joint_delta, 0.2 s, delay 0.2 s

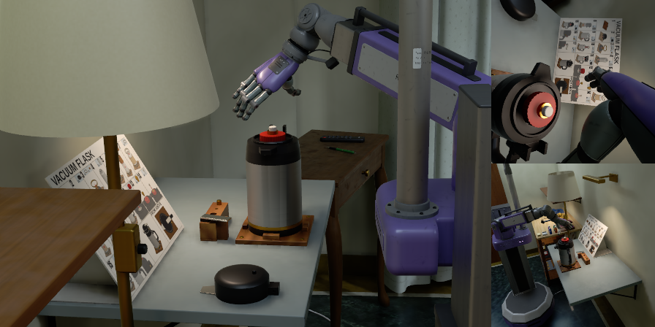R joints -40 106 49 28 -82 -103, 460 436 308, 49 19 -85, -65 73 -21, 93, tips 15 -37 105, 21 131 99, 4 132 103, -12 131 100, -31 123 78. Torso joints 706. Base. Camera -1295 340 694, 96 9 -28, 8 -100 -4

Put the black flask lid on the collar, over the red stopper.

R453500487444590693500t500511509i500487511m500491508r500491508l502494508
